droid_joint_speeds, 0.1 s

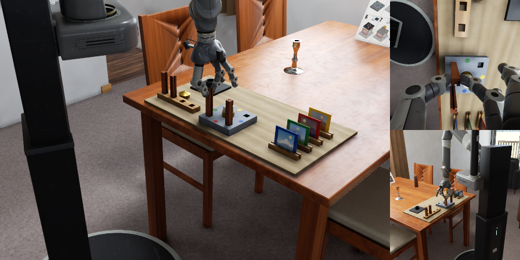R joints -17 46 0 130 15 0 -21, 434 117 140, 7 2 -100, 92 39 7, 12, tips 0 -18 175, 30 94 176, 0 17 177, -30 95 176. Torso joints 937. Base. Camera -96 -1181 765, 30 82 -49, 94 -35 -1

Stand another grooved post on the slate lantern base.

[0.03, 0.04, 0.01, -0.01, -0.01, -0.03, 0.00, 1.00, 0.000, 0.000, 0.000, 0.000, 0.000, 0.000, 0.000, 0.000, 0.000, 0.000, 0.000, 0.000, 0.000, 0.000, 0.000, 0.00]
